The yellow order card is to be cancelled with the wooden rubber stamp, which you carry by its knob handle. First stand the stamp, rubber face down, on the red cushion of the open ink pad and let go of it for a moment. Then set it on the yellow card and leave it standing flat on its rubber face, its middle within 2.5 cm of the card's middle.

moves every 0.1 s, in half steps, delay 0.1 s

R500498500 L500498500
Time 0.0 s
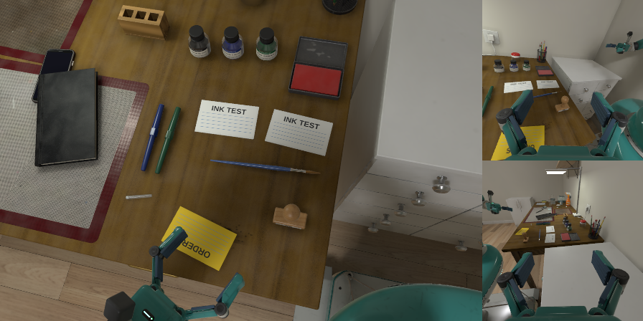C570 R634619316408519533533498594096e673567240 L482633263562514578579481441096e479562225

L507504504499502501500
L519516512496506507500
L528524520493510513500
L532528521488516519500
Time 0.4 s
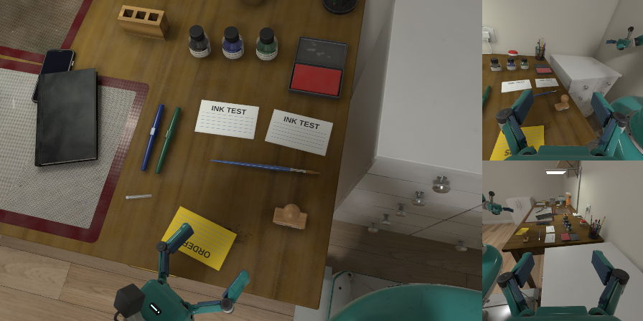C570 R634619316408519533533498594096e673567240 L485637265564519575577483438096e480561227

L532528521485520525500
L532526521487520526476
L532526521488520527500
L532528521488522527500
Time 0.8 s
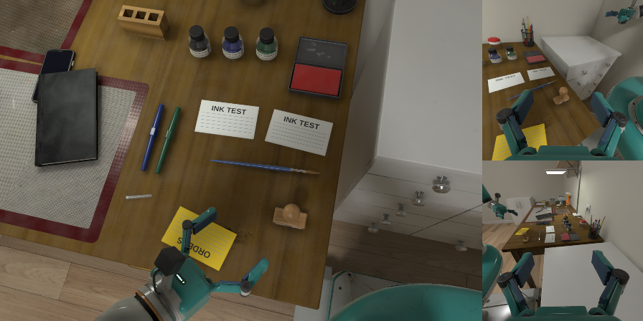C570 R634619316408519533533498594096e673567240 L492644270569539561569490428095e486557230

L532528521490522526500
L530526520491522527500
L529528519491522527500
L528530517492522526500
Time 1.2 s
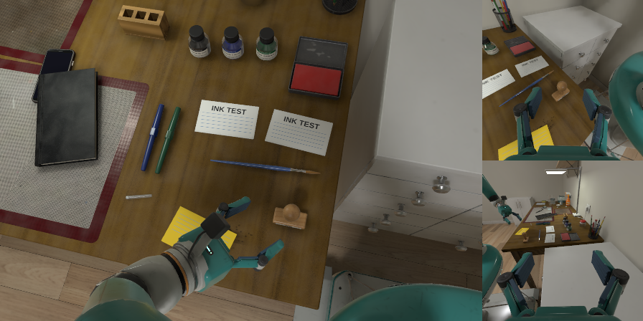C570 R634619316408519533533498594096e673567240 L499650275569557545557496418072e491554233

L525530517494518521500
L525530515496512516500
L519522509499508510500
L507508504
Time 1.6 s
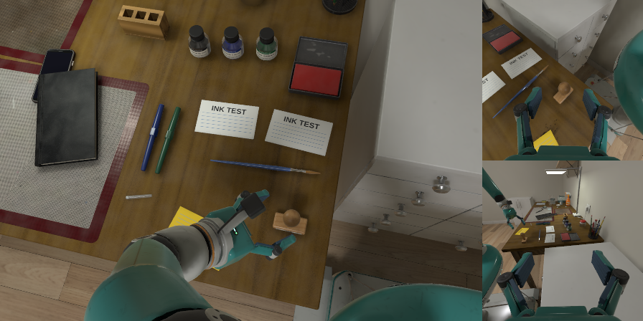C570 R634620316408519533533498594096e673567240 L504657279566566536548500412072e492554235

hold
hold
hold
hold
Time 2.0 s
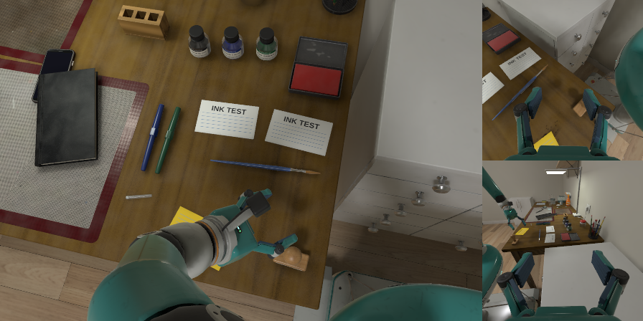C570 R634619316407519533533498594096e673567240 L505657279565567536548500412072e492554236

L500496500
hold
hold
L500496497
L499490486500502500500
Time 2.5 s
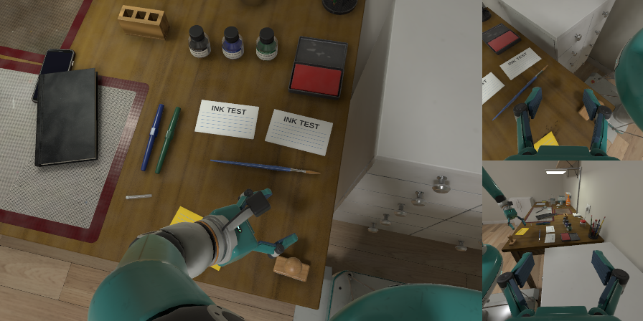C570 R634620316407519533533498594096e673567240 L505657279565567536548500412072e492554236

L499484472500508497500
L497484456501518496500
L494486445503524494500
L495492438501528493500
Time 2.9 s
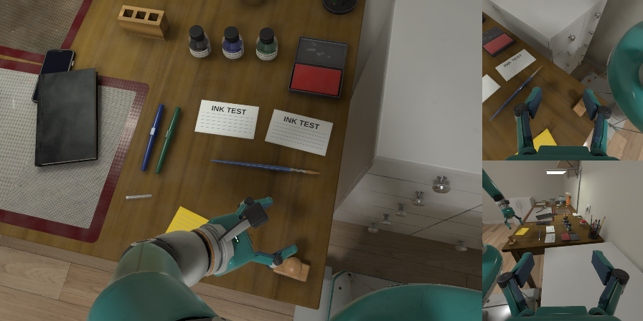C570 R634619316407519533533498594096e673567240 L504655273569566531542500409072e493553234

L498502438501528493500
L501512452500522494500
L503518467500514497500
L502512483
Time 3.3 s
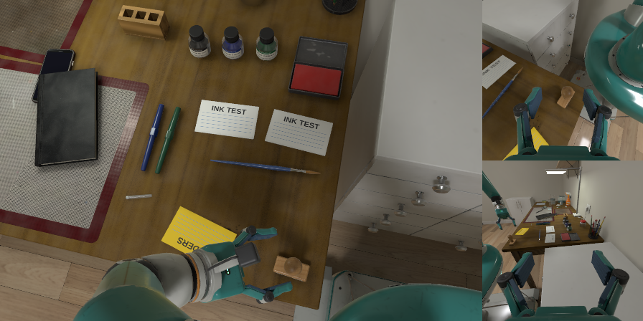C570 R634619316407519533533498594096e673567240 L504656260577562518523500403072e488556234

hold
L501498499499502499500
hold
L500498500500500500500
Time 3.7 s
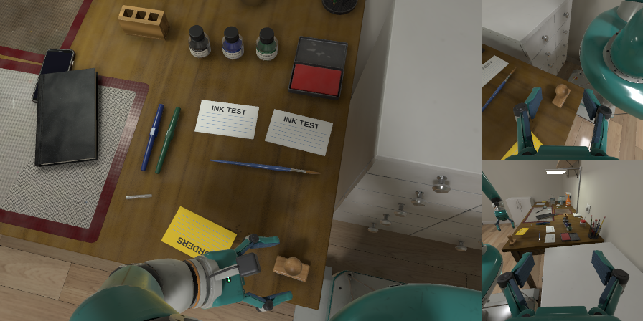C570 R634619316407519533533498594096e673567240 L505657259577561516521500402072e488556234

L500500500
L504510501
L511522502
L521534506
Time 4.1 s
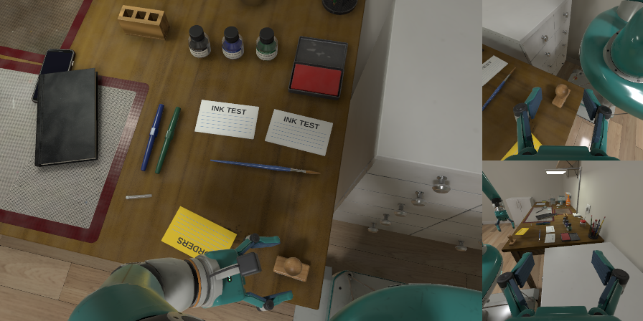C570 R634619316407519533533498594096e673567240 L505658259577561516521500402072e487557235

L527542506
L530542506
L528538505500500503500
L521528503
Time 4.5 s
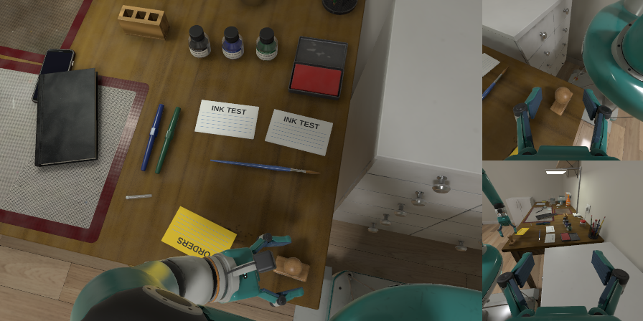C570 R634619316408519533533498594096e673567240 L511668261577561516521499402072e480563240

L513518501
L506508500
hold
hold
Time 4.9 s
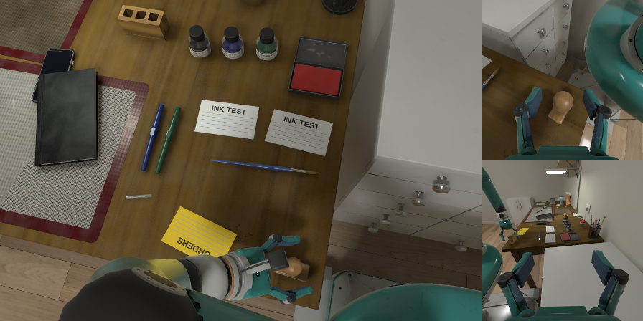C570 R634619316408519533533498594096e673567240 L514672261577562516521500402072e478565241

L500498500500500500460
L500498500500500500460
L500498500500500500460
L500498500500500500460
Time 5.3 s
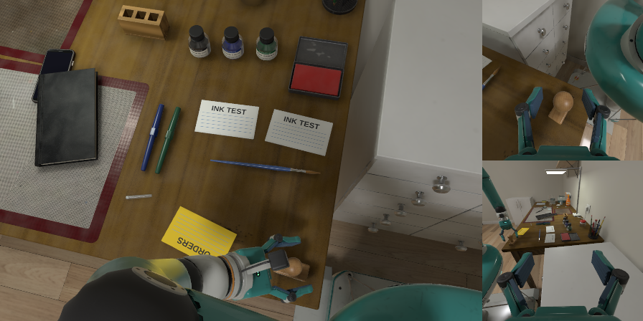C570 R634619316407519533533498594096e673567240 L514672261577562516521500402059e478565241

L499498499500500500460
hold
hold
hold
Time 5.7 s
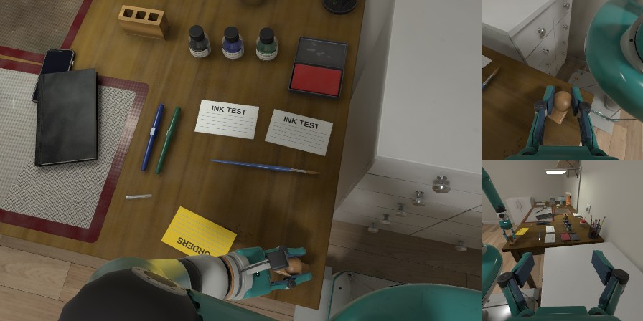C570 R634619316407519533533498594096e673567240 L514672261577562516521500402029e478565241

hold
hold
L501480501
L503462508
L507452531
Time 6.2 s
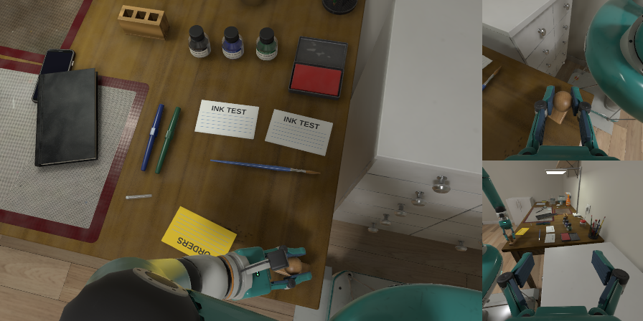C570 R633619316408519533533498594096e673567240 L514669262577562516521500402029e482562240

L511452556501498499500
L513462577501494499500
L516472591501490499500
L518480598501488499500
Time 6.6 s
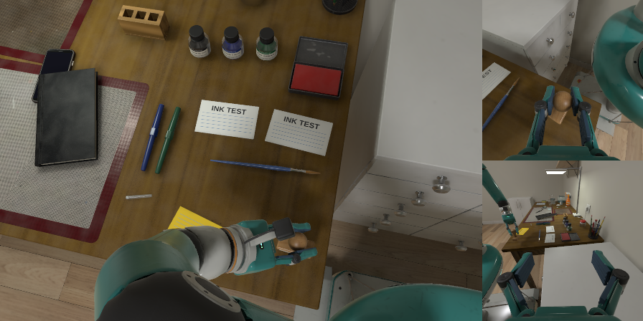C570 R634620316408519533533498594096e673567240 L516661273576562517522500402029e487558241

L517488600501488499500
L517490600503488500500
L517492600503488500500
L517494600501486499500
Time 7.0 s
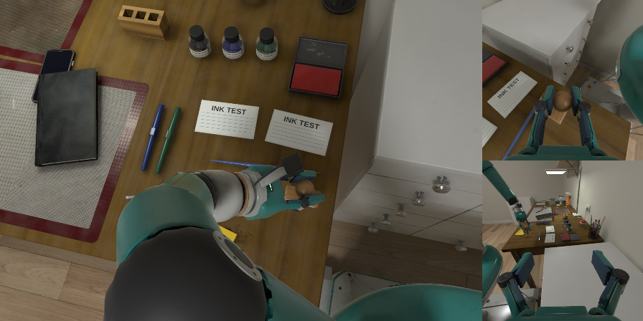C570 R634620316408519533533498594096e673567240 L519658295575562523529500404029e489560248

L517496600501486499500
L517498600501488499500
L515498598500488500500
L514500600501488501500
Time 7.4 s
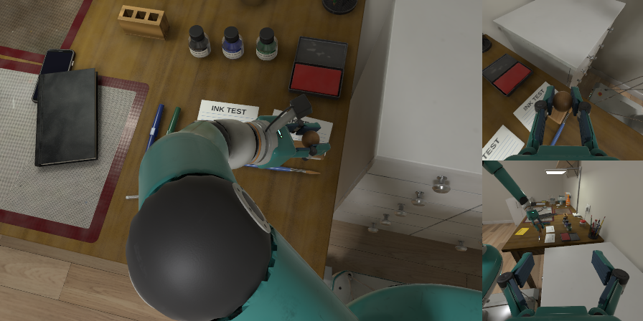C570 R634620316408519533533498594096e673567240 L523658317573561529537500407029e490564258

L517502600503488500500
L517504600501488499500
L515506598501488499500
L515508593501490501500
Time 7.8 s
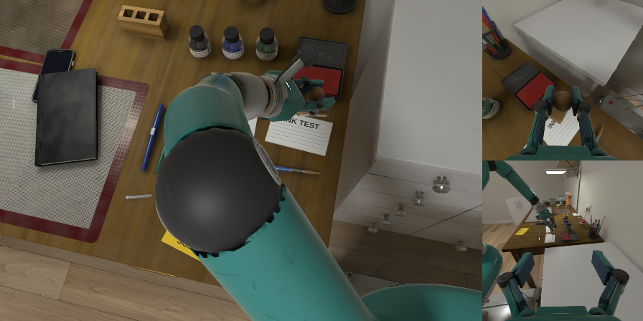C570 R634620316408519533533498594096e673567240 L526658339571561535544500410029e492570269

L515512584501492501500
L509518563
L504520539
L501512517
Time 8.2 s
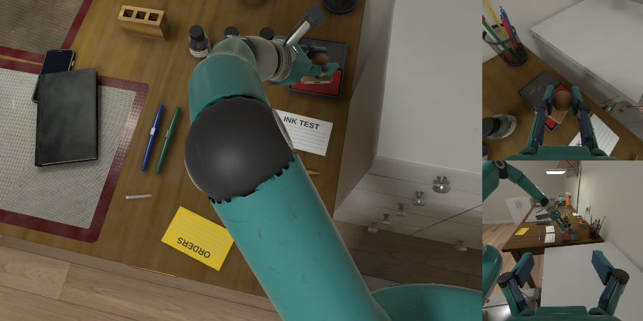C570 R634620316408519533533498594096e673567240 L529661357569562538548500413029e495579279

hold
L499498499
hold
hold
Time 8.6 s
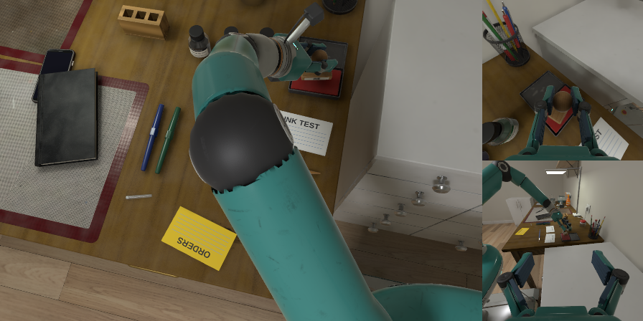C570 R634620316407519533533498594096e673567240 L529663359569561539549500413029e495581281

hold
L503508503
L507518504
L506522503
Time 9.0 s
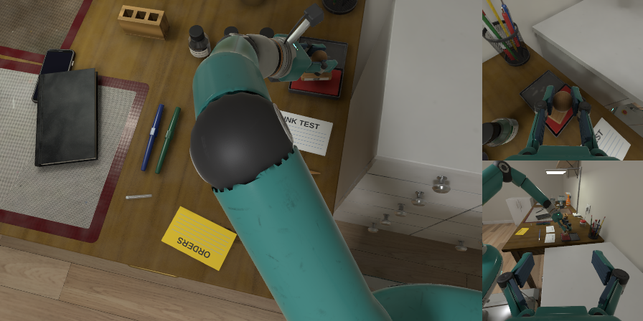C570 R634619316407519533533498594096e673567240 L530665359569562539549500413029e495581282

L501518501
L500512500
L501508499
hold
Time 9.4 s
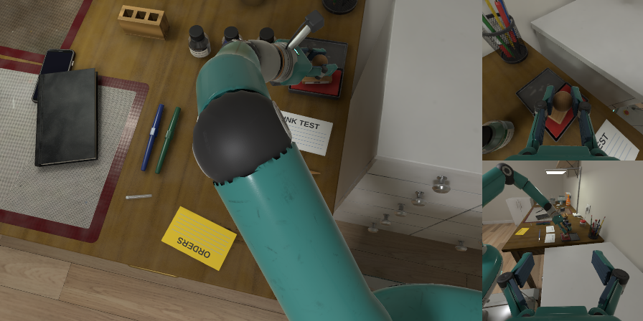C570 R634619316407519533533498594096e673567240 L530669360569561539549500413029e495584284

hold
L500498500
hold
hold
hold
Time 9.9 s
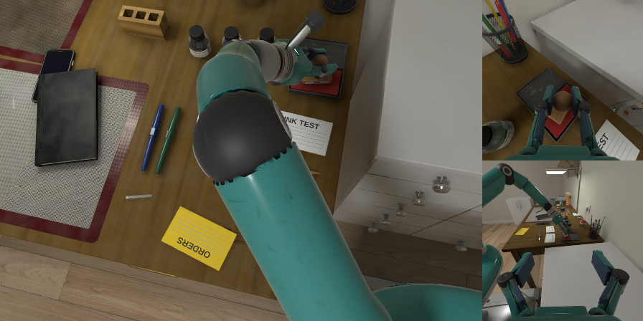C570 R634620316407519533533498594096e673567240 L530669360569561539549500413029e495585284

L500498497500500500535
hold
hold
hold
L500496500
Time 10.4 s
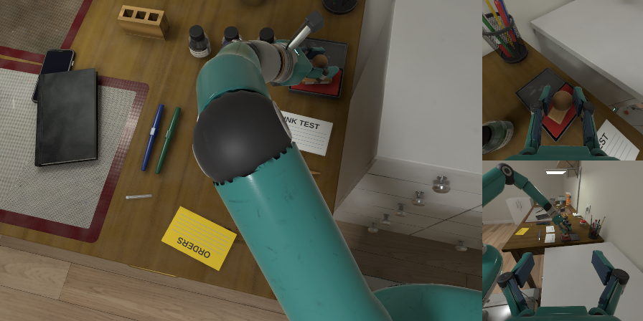C570 R634620316407519533533498594096e673567240 L530669360569562539549500413051e495585284

hold
hold
hold
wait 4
L499498499500500500460
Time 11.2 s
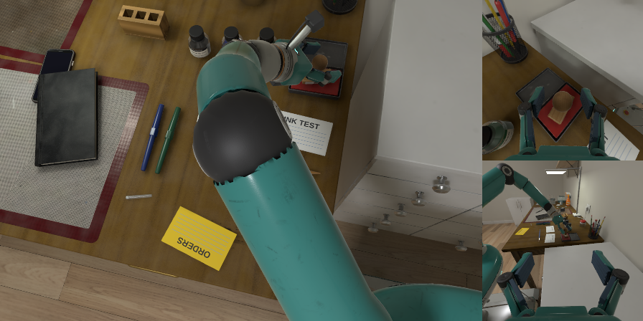C570 R634620316407519533533498594096e673567240 L530669360569562539549500413064e495584284

L499498499500500500460
L500498500500500500460
hold
L501496499500500500464
hold
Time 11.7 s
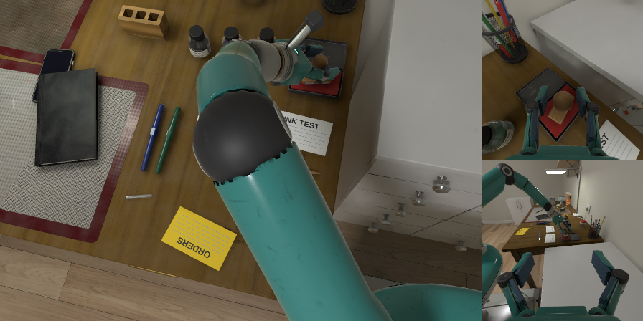C570 R634620316407519533533498594096e673567240 L530669360569562539549500413035e495585284

hold
hold
L497492497
L494480492
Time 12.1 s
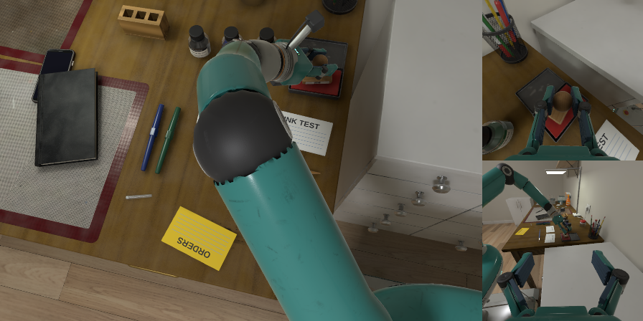C570 R634620316407519533533498594096e673567240 L530669360569562539549500413029e495584284

L488468481
L470464459500498500500
L454466438499494499500
L442474424499486499500
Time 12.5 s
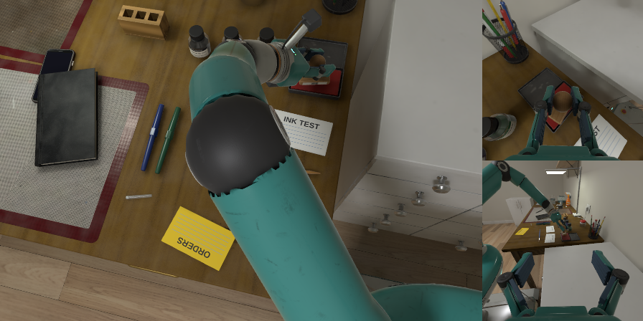C570 R634620316407519533533498594096e673567240 L527663355568562539550500413029e494579279

L439482419500478500500
L437488417500474500500
L436492416500472500500
L436496416499472499500
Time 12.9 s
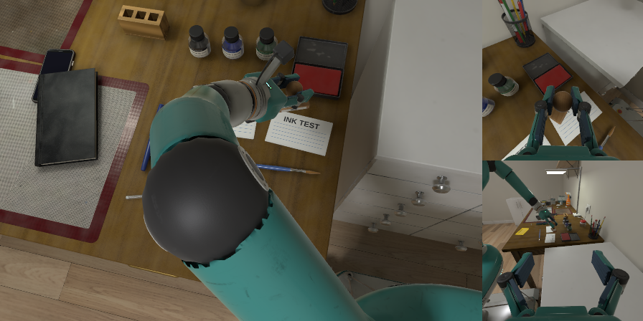C570 R634620316407519533533498594096e673567240 L514659338562561550563500422029e489568264

L436498416497470500500
L435498418499470501500
L435498418499472501500
L436500416500472500500
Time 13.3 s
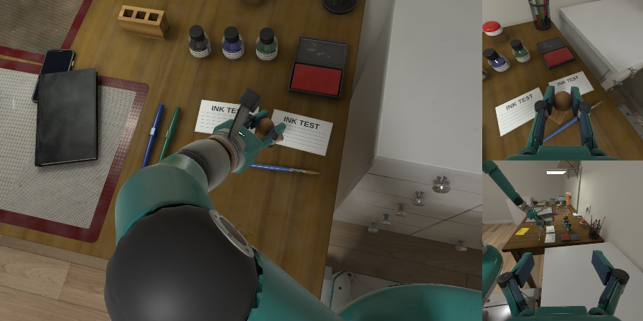C570 R634620316407519533533498594096e673567240 L499659317547561563580500440029e487560246

L437502417499472499500
L435504418499472499500
L435506418499470501500
L435508418499470501500
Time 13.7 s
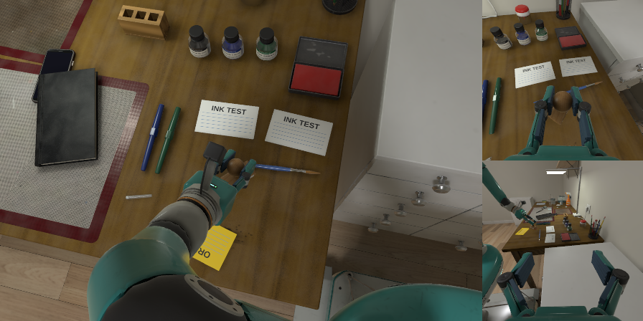C570 R634620316407519533533498594096e673567240 L485660298533561572591499459029e487557237

L436510419500474500500
L440516423500482500500
L448522433499488499500
L463526452
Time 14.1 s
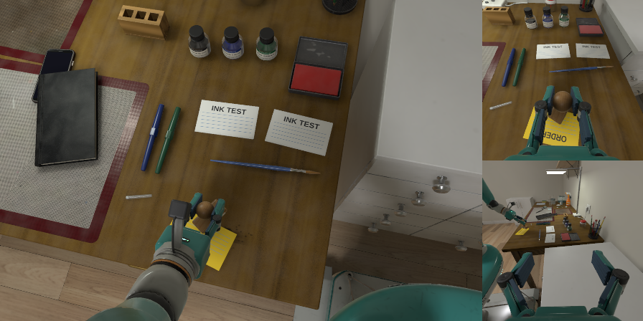C570 R634619316407519533533498594096e673567240 L474662283521561576597500474029e485558232

L479526472499498501500
L491516489
hold
L499498499
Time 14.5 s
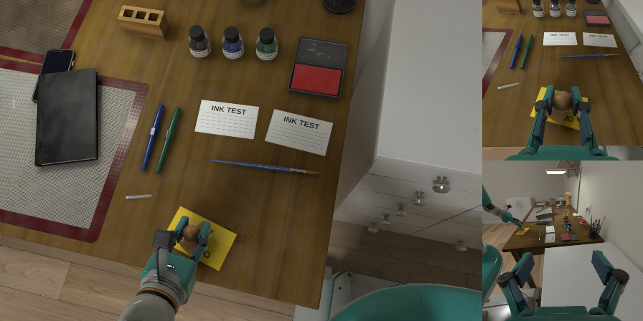C570 R634619316407519533533498594096e673567240 L469667276518562577597500477029e479562230

hold
L500500500
L500508503
L500516506
L499516504
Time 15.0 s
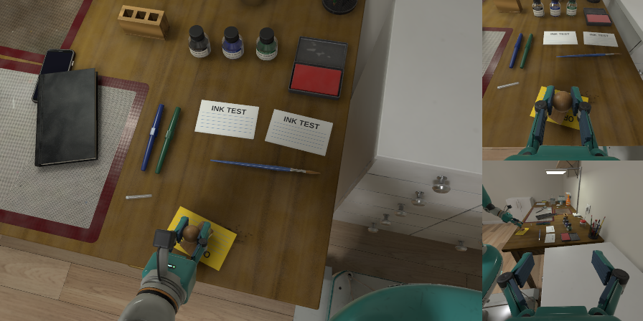C570 R634619316407519533533498594096e673567240 L469668276518562576597500477029e478563231

L500512503
L500508500
L500506500
hold
